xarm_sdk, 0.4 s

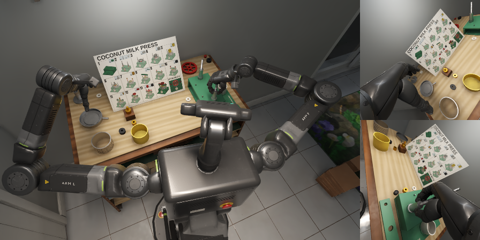R 443 -182 154, 0 0 -100, 58 81 0, 14, tips 14 32 124, 24 60 125, 7 62 125, -10 43 56, -22 42 51. L 371 369 320, 0 0 -100, -98 18 0, 96, tips 15 12 123, 21 -106 124, 4 -106 125, -13 -107 122, -28 -104 102. Base. Camera -229 138 977, 54 -12 -83, -19 -98 1
right.set_servo_cartesian([443.2, -181.9, 153.7, 179.8, 0.1, 144.6])
right.set_gripper_position(121)
right.move_thumb(13.9, 32.3, 123.9)
right.move_index(23.6, 60.4, 124.9)
right.move_middle(6.7, 61.5, 124.7)
right.move_ring(-9.9, 43.3, 55.6)
right.move_little(-21.8, 42.0, 50.7)
left.set_servo_cartesian([371.4, 368.9, 320.3, 179.8, 0.1, -100.2])
left.set_gripper_position(850)
left.move_thumb(15.0, 12.0, 123.1)
left.move_index(21.1, -105.7, 124.2)
left.move_middle(4.0, -106.2, 125.3)
left.move_ring(-12.5, -106.9, 121.5)
left.move_little(-28.1, -104.4, 102.2)
base.move(0.0, 0.0, 0.0)

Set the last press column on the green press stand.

right.set_servo_cartesian([442.1, -182.5, 152.1, 179.7, 0.1, 105.8])
right.set_gripper_position(3)
right.move_thumb(17.2, 50.9, 117.8)
right.move_index(22.4, 52.0, 122.0)
right.move_middle(5.5, 49.4, 118.8)
right.move_ring(-10.0, 43.6, 55.5)
right.move_little(-21.4, 42.0, 50.6)
left.set_servo_cartesian([371.3, 368.9, 320.2, 179.8, 0.2, -100.2])
base.move(-0.1, -0.1, 0.0)
